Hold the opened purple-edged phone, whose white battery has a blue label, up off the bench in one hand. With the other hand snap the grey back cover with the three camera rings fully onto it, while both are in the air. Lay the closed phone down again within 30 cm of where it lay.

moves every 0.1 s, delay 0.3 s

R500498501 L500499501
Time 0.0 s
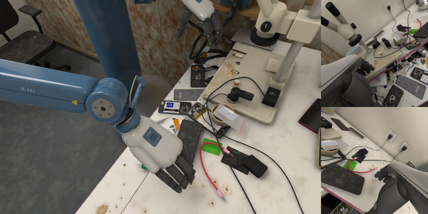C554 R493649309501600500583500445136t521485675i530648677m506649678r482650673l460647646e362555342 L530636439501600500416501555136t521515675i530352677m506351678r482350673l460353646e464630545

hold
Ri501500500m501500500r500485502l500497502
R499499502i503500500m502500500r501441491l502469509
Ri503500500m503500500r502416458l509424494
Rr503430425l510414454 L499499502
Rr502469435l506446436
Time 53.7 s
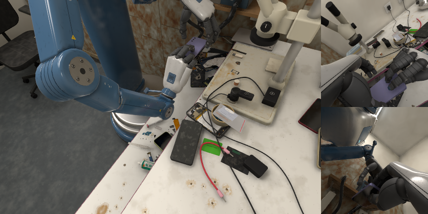C554 R519645428560505580504400503002t521553676i534576678m508577678r485561580l468559573e436584340 L530636439501600500417500555096t522492677i534375678m509375678r486443594l469445585e464630545

R472518492500520499500e468514511
R472520493500520498500e470517515
R472522494500520498500
R472523494501520499500
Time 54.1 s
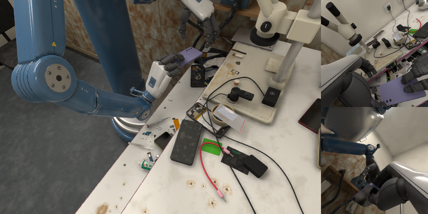C554 R507652423579507561505400504002t521553676i534576678m508577678r485561580l468559573e420587341 L529636439501600500416500555096t522492677i534375678m509375678r486443594l469445585e464630545

R473522493501519499500
R475522493501519499500t504530488i495482493m500485491
R477524492500520498500
R480527491500520498500
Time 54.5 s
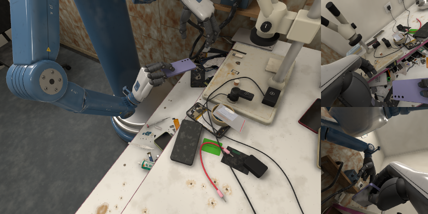C554 R497661419593505537504400502002t521553676i534576678m508577678r485561580l468559573e408594348 L530636439501600500417500555096t522492677i534375678m509375678r486443594l469445585e464630545

R483530489500520498500e480528537
R486531487500520499500e475529543
R486532487500520499500e474528549
R487531487500521499500e478527553
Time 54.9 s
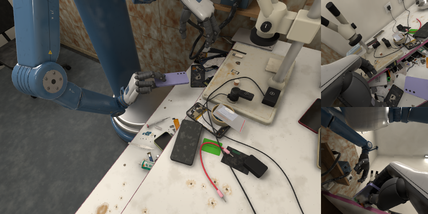C554 R488672413599502511502400500002t521553676i533576679m510577678r485561580l468559573e400603359 L530636439501600500417500555096t522492677i534375678m509375678r486443594l469445585e464630545

R489529489500518499500e484524550
R492525492500514500500e490520544
R495521495500509500500e497515534
R498517499e501512526
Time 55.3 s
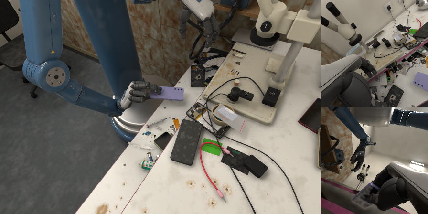C554 R482685406599500484500400500002t521553676i533576679m510577678r485561580l468559573e392615378 L530636439501600500417500555096t522492677i534375678m509375678r486443594l469445585e464630544

R501514501e503509520
R501511502e504507517
R500508502e503505514
R500506502e501503511
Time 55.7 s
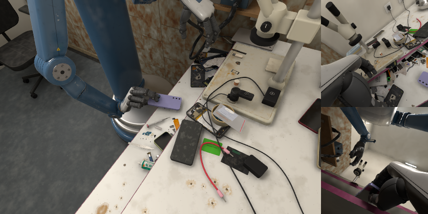C554 R479694403597499474499400500002t521553676i533576679m510577678r485561580l468559573e391622393 L530636439501600501417500555096t522492677i534375678m509375678r486443594l469445585e464630544

Re499502506
hold
R500499500
hold
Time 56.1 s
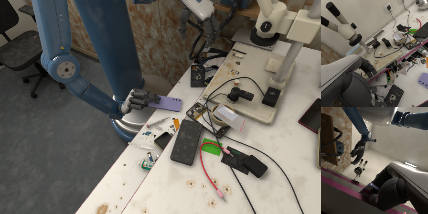C554 R479697404597499474499400500002t522553676i533577679m510577678r485561580l468559573e393624399 L530636439501600500417500555096t522492677i534375678m509375678r486443594l469445585e464630544

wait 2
Rt502520493i498488495m499490495
Rt500505499i500497499m500498499
Rt500499500i500501500m500501500
hold
R501499501i499501500m500501500
Rt500500499
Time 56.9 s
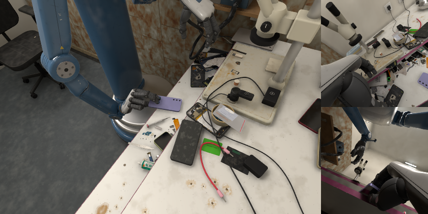C554 R479698404596500474500400500004t522552677i534577679m510578678r485561580l468559573e393624400 L530636439501600500416500555096t522492677i534375678m509375678r486443594l469445585e464630544

Rt500497500i499504500m500504500
Rt500492500i500509499m499508500r500499502l501498503
Rt499489500i500511499m499510500r501495505
Rt499489500i501507499r500497509l501497508
Rt499492500m500503500r500499505l501499505
Rr500500504
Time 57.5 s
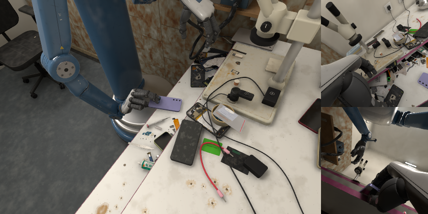C554 R479698404596500474500400500013t522548676i533582679m510583678r485560580l469559573e393624400 L530636439501600501417500555096t522492677i534375678m509375678r486443594l469445585e464630544

Rt500503500r500500503l501500502
Rt500506500l500500502
Rr500500503l500500502
Rr500500503l500500503
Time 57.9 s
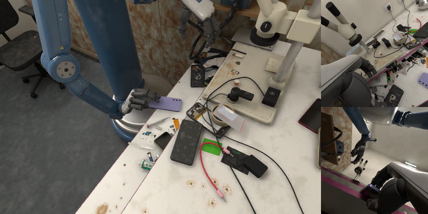C554 R480698403596500474500400500031t521537676i534589678m509589678r486557588l469556580e393624400 L530636439501600501416500555096t522492677i534375678m509375678r486443594l469445585e464630544

R498499501t500503500
R495499502499498502500
R489499504497496503500l501499501e485493493
R481498505495492505500e477488487
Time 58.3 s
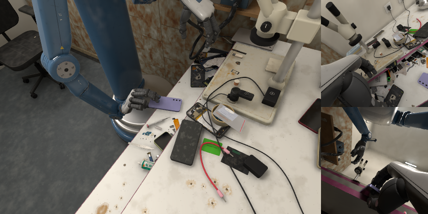C554 R480698404596500474500400500026t521542676i534589678m509589678r486557593l469556583e393624400 L530636439501600500416500555096t522492677i534375678m509375678r486443594l469445585e464630544

R474498507494489507500
R470498507494488508500
R472500507494489508500
R479505506495492505500
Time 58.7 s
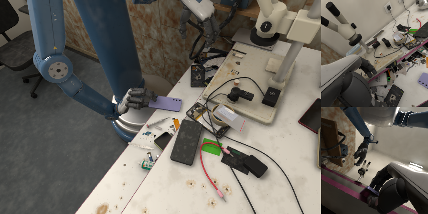C554 R475698406598504481505400505024t521544676i534589678m509589678r486557594l470555585e388622397 L530636439501600500417500555096t522492677i534375678m509375678r486443594l469445585e464630544

R488509504497494503500
R496510502
R503508500
R510504499
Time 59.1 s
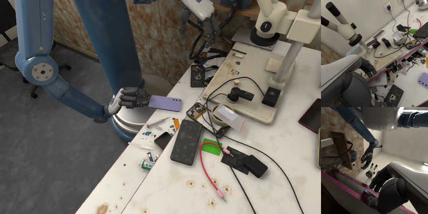C554 R465700409599513492514402513024t521544676i534589678m509589678r486557594l470555585e379615389 L529636439501600501417500555096t522492677i534375678m509375678r486443594l469445585e464630544

R515501498
R519499497
R520499496
R520499496
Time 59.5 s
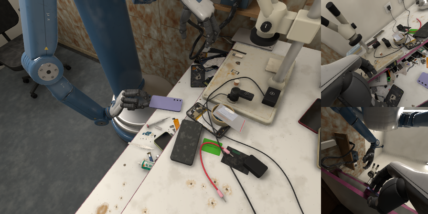C554 R468703408599514494514402513024t521544676i534589678m509590678r486557594l470555585e383618391 L530636439501600500417500555096t522492677i534375678m509375678r486443594l469445585e464630544

R518499496m499500500
R515499498m499499500
R510499499
R504499500
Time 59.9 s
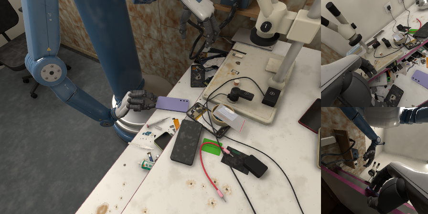C554 R475703406599514495514402513024t521544676i534589678m509590678r486557594l470555585e385618390 L530636439501600501417500555096t522492677i534375678m509375678r486443594l469445585e464630544

R501499500
hold
Rm501499499
R498499501
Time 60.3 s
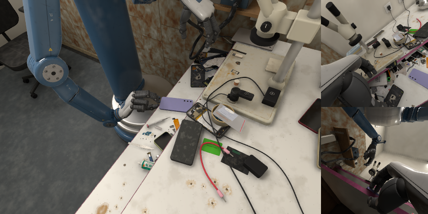C554 R479703405599514494515402513024t521544676i534589678m508589678r486557594l470555585e387619390 L530636439501600500417500555096t522492677i534375678m509375678r486443594l469445585e464630544

R495499502e501500499
R488498504e497498499
R479495506e489495498
R471491508500500500500m500501500e481492496
R468488508e478490494
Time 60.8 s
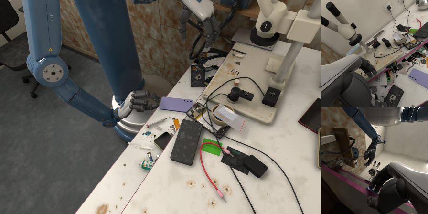C554 R477702406599514494515402513023t521544676i534589678m509589677r486557594l470555585e387618389 L530636439501600500416500555096t522492677i534375678m509375678r486443594l469445585e464630544

R471487508e480490494
R479489505e487492496
R488493503e493496498
R495496502e499499500
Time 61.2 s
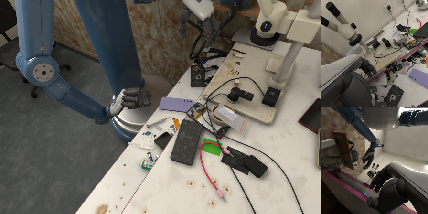C554 R466699409599515494515402513024t521544676i534589678m509589677r486557594l470555585e380615388 L529636439501600500417500555096t522492677i534375678m509375678r486443594l469445585e464630544

Re501501500
R500499501
hold
hold
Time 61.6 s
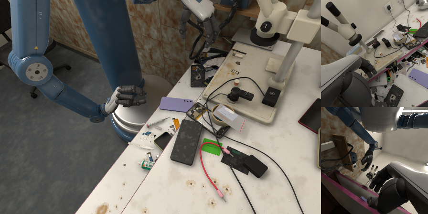C554 R462697410599514494515402513024t521544676i534589678m509589677r486557594l470555585e376613387 L530636439501600500417500555096t522492677i534375678m509375678r486443594l469445585e464630544

hold
hold
hold
hold
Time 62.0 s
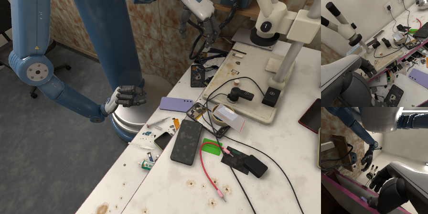C554 R462697410599514494515402513024t521544676i534589678m509589677r486557594l470555585e376613387 L530636439501600501417500555096t522492677i534375678m509375678r486443594l469445585e464630544

hold
hold
hold
hold
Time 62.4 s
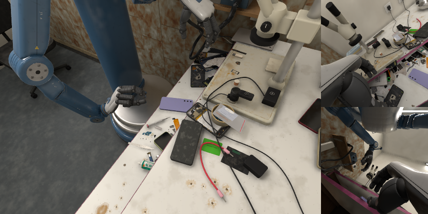C554 R462697410599514494515402513024t521544676i534589678m509589677r486557594l470555585e376613387 L530636439501600501417500555096t522492677i534375678m509375678r486443594l469445585e464630544

hold
hold
hold
hold
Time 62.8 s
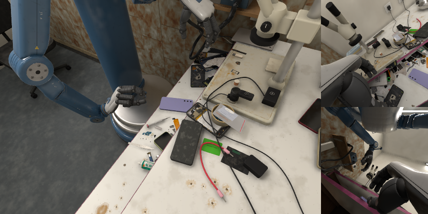C554 R462697410599514494515402513024t521544676i534589678m509589677r486557594l470555585e376613387 L530636439501600501417500555096t522492677i534375678m509375678r486443594l469445585e464630544

done
